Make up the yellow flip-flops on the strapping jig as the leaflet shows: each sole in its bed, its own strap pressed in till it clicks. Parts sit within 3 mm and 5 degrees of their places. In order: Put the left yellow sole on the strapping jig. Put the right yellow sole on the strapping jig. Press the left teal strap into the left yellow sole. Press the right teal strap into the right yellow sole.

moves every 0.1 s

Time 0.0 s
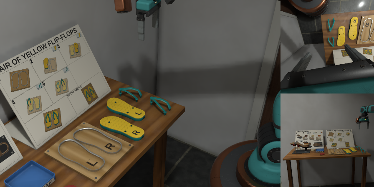C534 R511634548500600500457500410110

R501499500500500500460
R498508496500500500460
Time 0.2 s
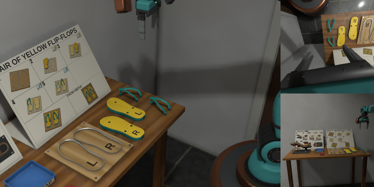C534 R511634548500600500457500410087

R494521490500500500469
R489537483500502500500
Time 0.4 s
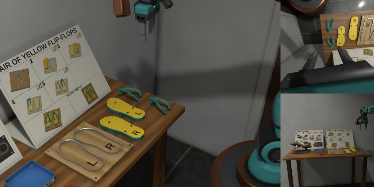C534 R510637547500600500457500410067

R486547478500503500500
R484552475500504500500
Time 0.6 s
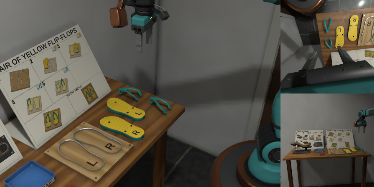C534 R507648542501600500455500411067

R483554475500504501500
R483554475500504501500
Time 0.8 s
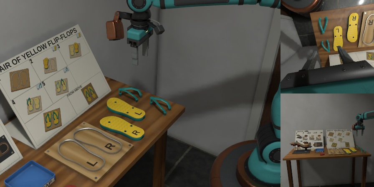C534 R503658537500600500452501412067

R484554475500504501500
R484553476500505501500
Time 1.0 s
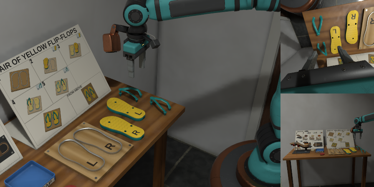C534 R500669532500600501450501413067

R484554477499505500500
R486551479499504500500
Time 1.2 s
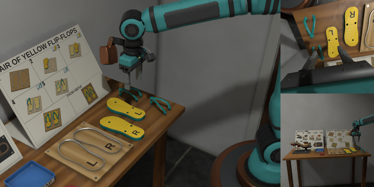C534 R497679528501600500447500415067

R488546482500503500500
R492537487500503501500
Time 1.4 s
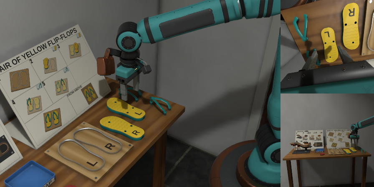C534 R495687525501600501445501416067

R496529492
R498519496
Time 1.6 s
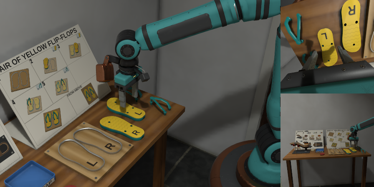C534 R494693523500600500444500417067

R500510499
hold
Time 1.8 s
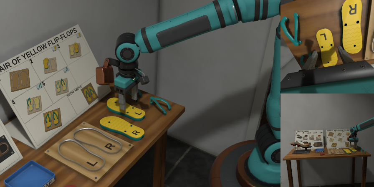C534 R493695523500600500444500417067

hold
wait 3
R502498501
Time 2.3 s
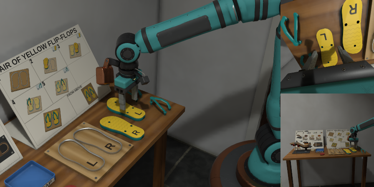C534 R493695523500600500444500417067

R502497501
hold
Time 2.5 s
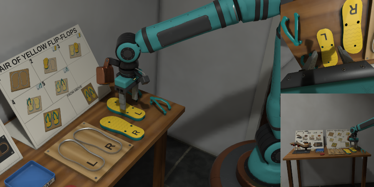C534 R494695523500600500444500417067

hold
hold
R501509500
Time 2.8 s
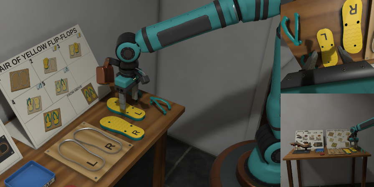C534 R494694523500600500444500417067

R501519499
R501524499
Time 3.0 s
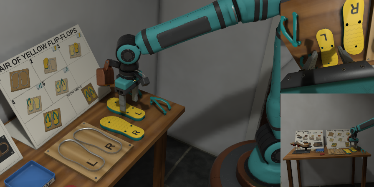C534 R494698523500600500444500417067

R501519500
R501511500
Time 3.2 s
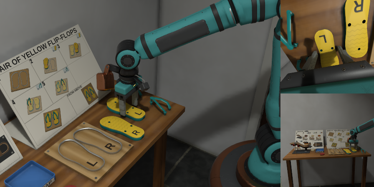C534 R494702523500600500444500417067

hold
hold
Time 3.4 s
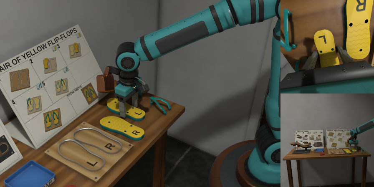C534 R494703523500600500444500417067

R501498501500500500474
hold
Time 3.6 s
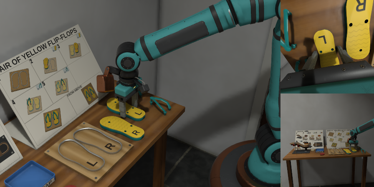C534 R494703523500600500444500417066

hold
hold
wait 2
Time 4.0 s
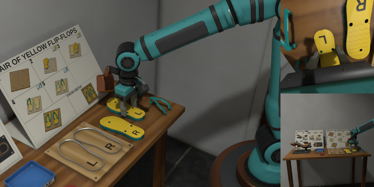C534 R494703523500600500444500417055

R499483496
R495469489
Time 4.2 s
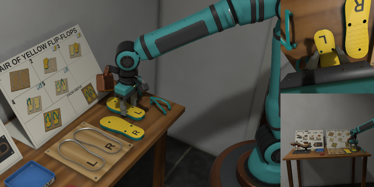C534 R493700522500600500444500417055

R487463473
R480471459
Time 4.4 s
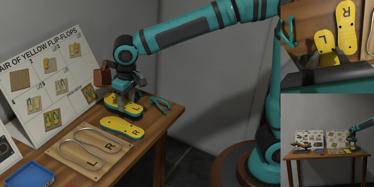C534 R491693517500600500444500417055

R473481448
R471488444
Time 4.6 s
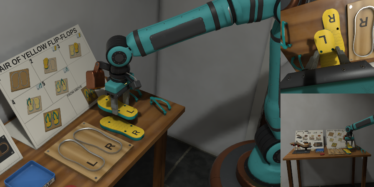C534 R485690507500600501444501417055

R471494443499501501500
R472497443
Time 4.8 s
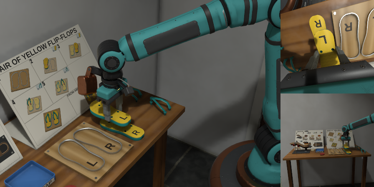C534 R479689497500600501444501417055

R471498443
R471499442
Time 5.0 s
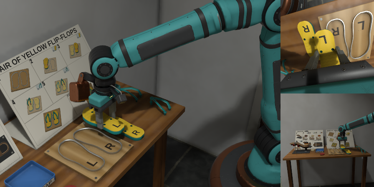C534 R474689486500600501444500417055

R471501442
R472502444
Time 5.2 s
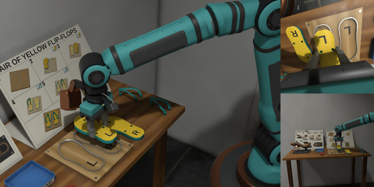C534 R468690475500600501444500417055

R474504449
R478507457
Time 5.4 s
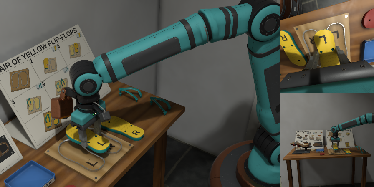C534 R464690468500600501444500417055

R484511469
R490513481
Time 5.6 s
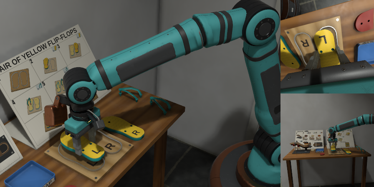C534 R460693460500600500444500417055

R496510491
hold
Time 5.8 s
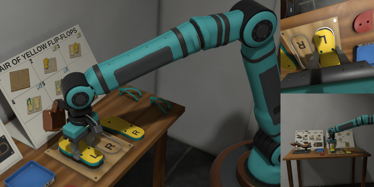C534 R459695459500600500444500417055

R501500500
hold
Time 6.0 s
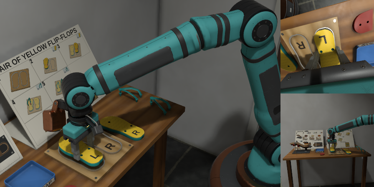C534 R459696459500600500444500417055

hold
R501504501
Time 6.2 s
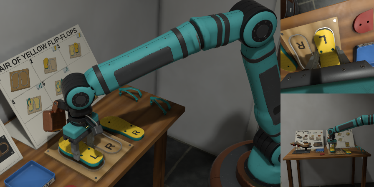C534 R459696459500600500444500417055

R502509501500501499500
R502512501
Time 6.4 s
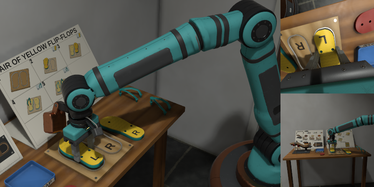C534 R460697459500600500443500418055

R501510501
hold
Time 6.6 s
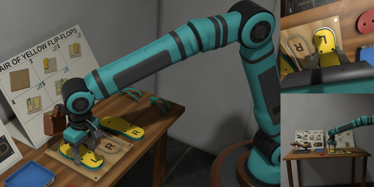C534 R460700459501600500443500418055

hold
hold
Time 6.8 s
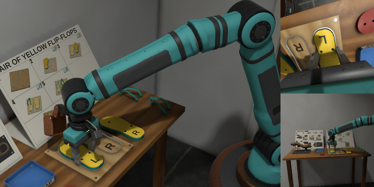C534 R460700459501600500443500418055

R501500501501500500520
hold
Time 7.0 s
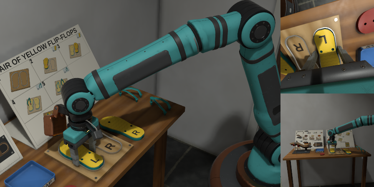C534 R459700459501600500443501418075

hold
hold
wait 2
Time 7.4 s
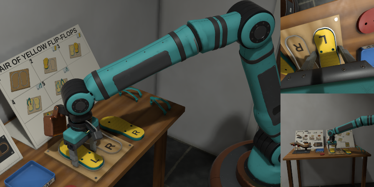C534 R459701459501600501443501418075

R505483504499500500492
R511470511
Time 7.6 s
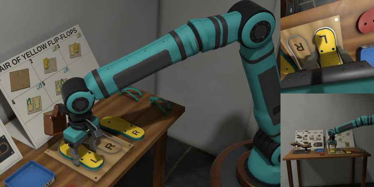C534 R460700459501600501443501418067

R523465525
R534473538500500501500
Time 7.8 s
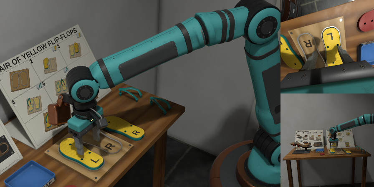C534 R464692465501600500443500418067

R541484546
R543491549
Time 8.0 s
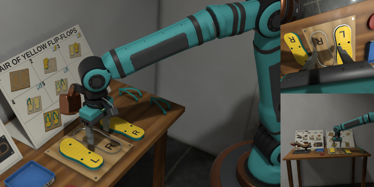C534 R472689473500600500443500418067

R543498549
R543501548
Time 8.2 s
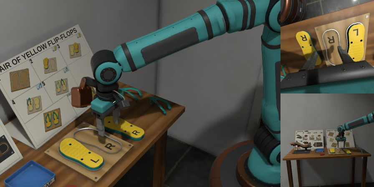C534 R480689482500600500443500418067

R540504544500500500500
R534507538
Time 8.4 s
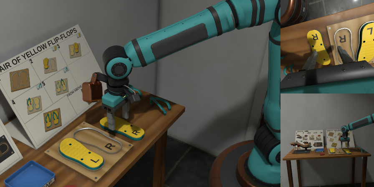C534 R487690490500600499443499418067

R524511527
R515514517
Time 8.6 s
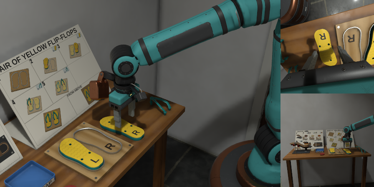C534 R491693495500600499443499418067

R508511508
hold
